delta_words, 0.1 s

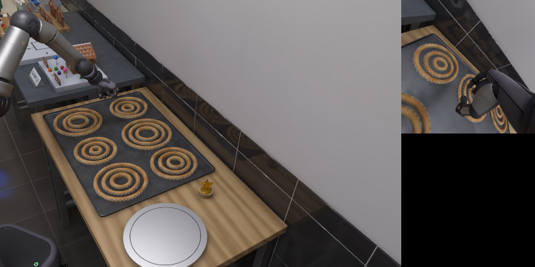R -331 885 1398, 0 100 0, 92 0 38, 12, tips 14 21 90, 14 55 91, 5 36 62, -9 34 55. Base. Camera 1022, 5 60 80, 100 -9 0

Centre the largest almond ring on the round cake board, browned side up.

R right 26 down 26 near 22 cw 13 open 2t500499500i499502501m500501501r500500500 B500500500
